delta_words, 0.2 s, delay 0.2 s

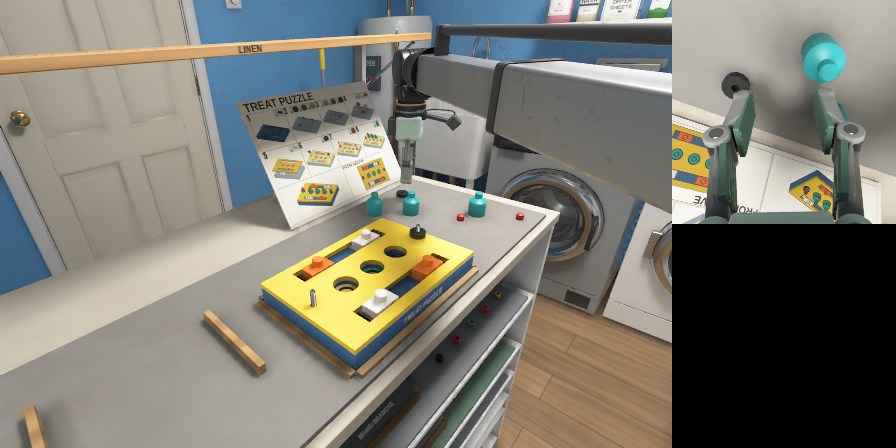R 154 294 806, 0 100 -1, -29 -1 -96, 46. Camera 387, -2 46 89, 100 4 0

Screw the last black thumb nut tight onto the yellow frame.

R right 4 down 23 away 49 ccw 18
